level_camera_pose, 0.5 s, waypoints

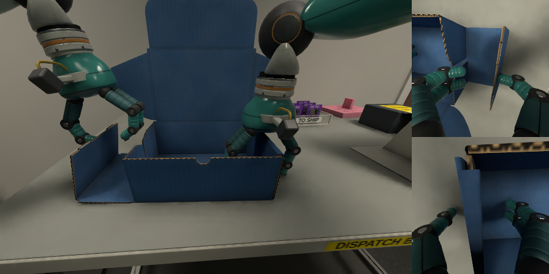R 106 196 268, -3 100 0, -100 -3 -3, 88, tips 0 -53 146, 12 52 146, -12 52 147. L -175 134 274, 19 98 0, -98 19 -2, 50, tips 0 37 132, 12 -31 130, -12 -31 130. Base. Head 0 25. Camera 1064, 0 42 91, 100 0 0
R526549317497600500400497497088t500500500i500500500m500500500 L456534318519598500402519498050t500500500i500500500m500500500 B500500500 E500500

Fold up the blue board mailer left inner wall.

R526551317500600499400500497091t500501500i500505500m500502501 L445539318501600500400501498036t500491495i500506499m500506499
